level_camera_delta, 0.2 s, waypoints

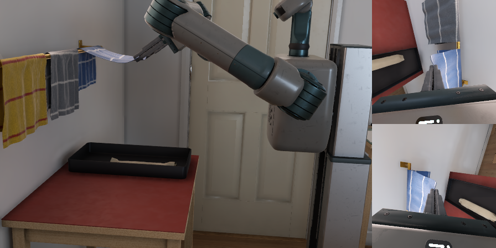R -153 115 1661, -79 61 9, 60 80 -7, 2. L -167 116 1506, -79 60 8, -60 -80 7, 2. Base. Camera 539, 1 23 97, 100 -3 0

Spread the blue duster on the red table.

R534474496497499479498 L534474497498500479499 B500500500
